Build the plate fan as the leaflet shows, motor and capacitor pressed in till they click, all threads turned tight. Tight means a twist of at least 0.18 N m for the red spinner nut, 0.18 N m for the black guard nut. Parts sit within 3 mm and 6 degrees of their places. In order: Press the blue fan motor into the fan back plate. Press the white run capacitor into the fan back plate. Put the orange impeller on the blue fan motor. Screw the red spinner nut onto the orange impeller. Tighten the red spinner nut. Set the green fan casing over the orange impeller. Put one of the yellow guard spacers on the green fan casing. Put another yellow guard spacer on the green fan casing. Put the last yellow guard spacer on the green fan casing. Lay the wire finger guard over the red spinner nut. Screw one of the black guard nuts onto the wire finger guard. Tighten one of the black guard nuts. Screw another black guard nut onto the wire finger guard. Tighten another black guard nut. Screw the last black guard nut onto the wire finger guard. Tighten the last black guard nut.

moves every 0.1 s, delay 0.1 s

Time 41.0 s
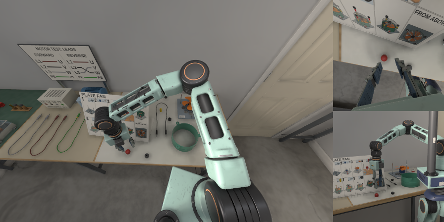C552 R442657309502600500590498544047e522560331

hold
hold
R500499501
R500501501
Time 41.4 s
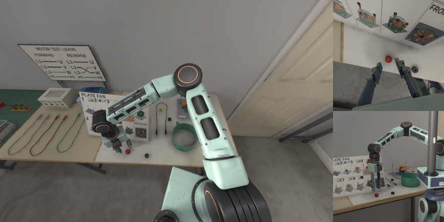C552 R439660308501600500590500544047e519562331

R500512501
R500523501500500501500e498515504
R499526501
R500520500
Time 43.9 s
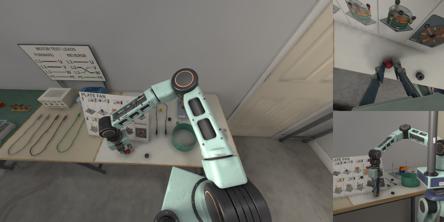C552 R440668309499600501590500544028e519565332

R543468511499501500500e550479500
R552474517499502499500e558480498
R556478521499502499500e561482493
R556481526e562487489
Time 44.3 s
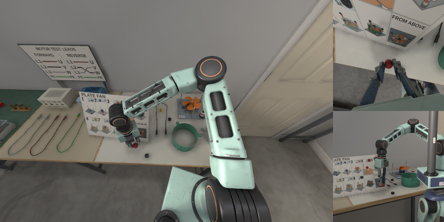C552 R457654314499600501591501542028e539555331

R556484528499501499500e561491486
R555486531500502499500e557494483
R554488534500502499500e553496480
R552490535500502499500e547499479
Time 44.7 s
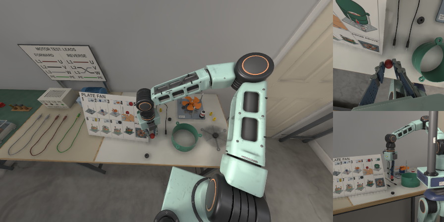C552 R482647326499600500592501540028e567551325

R551490538500502499500e542502479
R549491540500502499500e536504481
R548493542500502499500e529505483
R547494544500502499500e524506486
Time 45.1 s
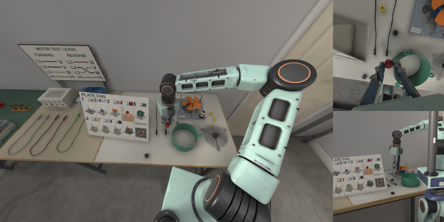C552 R504642343499600499593501538028e586552316

R546495545501502499500e518507490
R543496547501502499500e513508494
R542497549501502499500e507510499
R540498551e502511504
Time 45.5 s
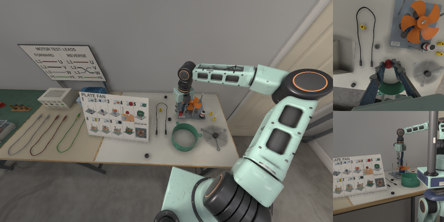C552 R525639362500600499594501535028e595555311

R538500552501501500500e497512509
R535503552e492514513
R531506550501501499500e488516516
R522509538e488514515
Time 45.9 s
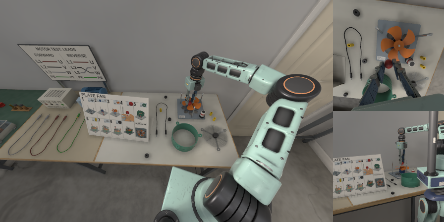C552 R542639385499600499594502533028e594561315

R513510525e491511511
R505507513
hold
hold
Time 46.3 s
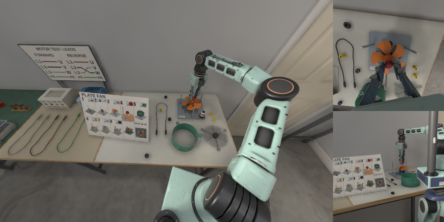C552 R550643396500600499594501533028e591567319

hold
hold
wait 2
R499500501
hold
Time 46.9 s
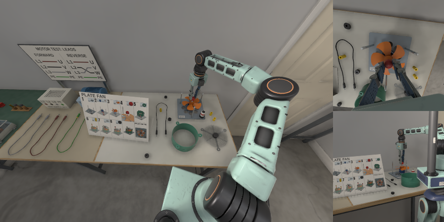C552 R549643397500600500594500533028e591567319

hold
hold
R500501499
R500503499
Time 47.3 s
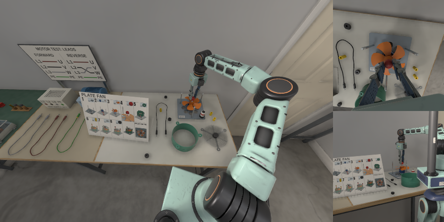C552 R549643397500600500594500533028e590567320

R500505499
R500506499
R500506500
R501505500
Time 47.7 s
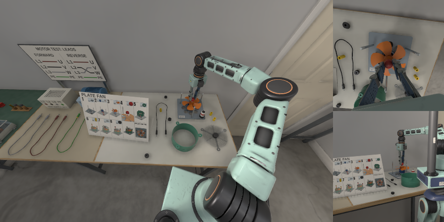C552 R549645396500600499594500533028e591567320

R500505500
R500505500
R500507500
R500508499
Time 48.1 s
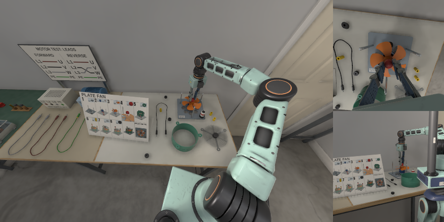C552 R549647397500600500594500533028e591568320

R500504499
hold
hold
R500504499499524500500
R500504499499549500500e499496499
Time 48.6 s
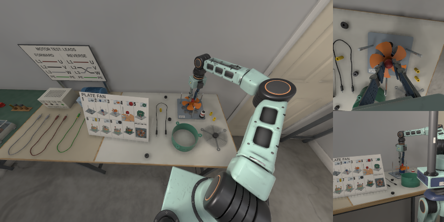C552 R549648397500600500594500533028e591568320

R500504499499559500500e499496499
R500504498499558500500e498493499
R499504498499559500500e497491499
R499504498499559500500e496492500
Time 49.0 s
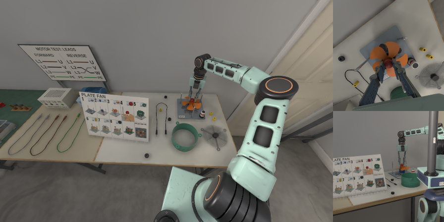C552 R550648397500600500590500456028e590565319

R498504499499559500500e495492500
R498504499499559500500e495491500
R498504499499559500500e494490500
R498505499499558500500e493490500
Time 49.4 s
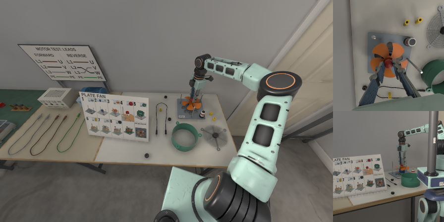C552 R550648397500600501522501402028e588561319

R498505500499559500500e492491501
R498505500499558500500e492491501
R498505500499559500500e491490501
R498505501499559500500e490490501
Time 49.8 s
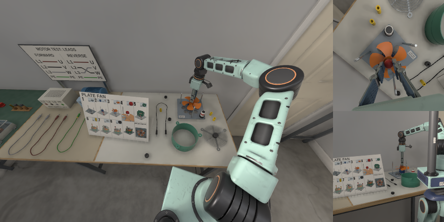C552 R550648396500600501439501421028e585556319

R498505501499559500500e489491501
R498505501499559500500e489491501
R499505501500558500500e489491501
R499505501500559500500e488490501
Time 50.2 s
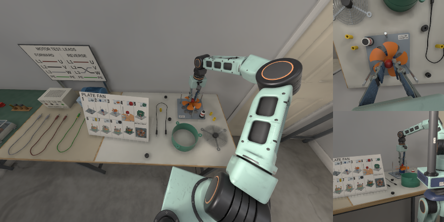C552 R549647396500600500400500496028e581551319

R500505501500560500500e489491501
R500506501500559500500
R500506501499559499500
R501506501499559499500
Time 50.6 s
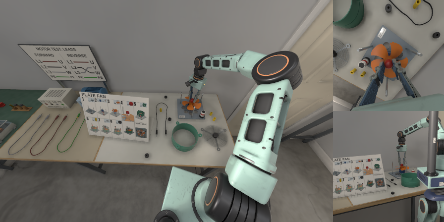C552 R549647397500600501434500575028e576546319

R501506500499560499500e487493501
R501506500499559499500e488495501
R502506500499558499500e486494501
R502506499499558499500e485494502
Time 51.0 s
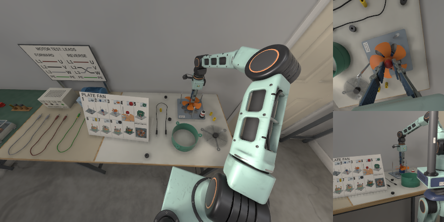C552 R549647397500600500516500599028e569542319

R502506499499559499500e485495502
R502506498498555499500e482495502
R501506498498534499500
R501506498499513499500
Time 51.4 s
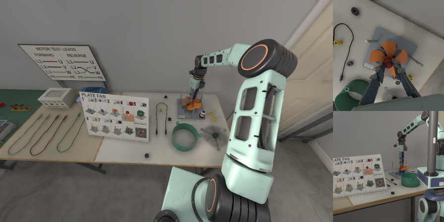C552 R549647397500600501585500553028e563539319

hold
hold
R500501501500500500500
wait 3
R500500500
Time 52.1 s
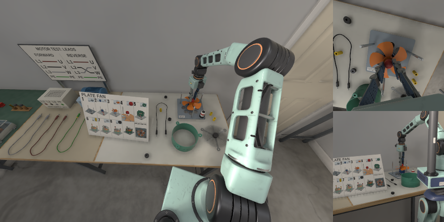C552 R549647397500600501590500543028e561538319

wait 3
R500501500500496500510
R500503499499475500509
R501505498499453500500
R501503499500443500500e516508500
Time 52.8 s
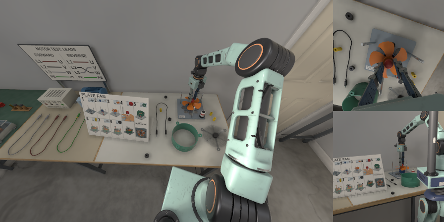C552 R549648397500600500582500557037e562539319

R500501499500440501500
R500499500500441501500
R500500500501441501500e516508499
R500500500501441501500
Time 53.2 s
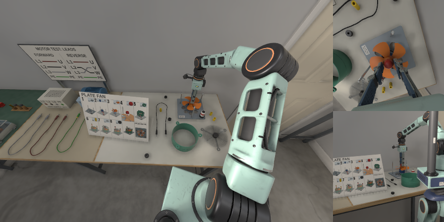C552 R549648396500600500508500600037e569542319

R500500500500440500500
R499500500500440500500e514511501
R499499501500441501500
R501500500500441501500
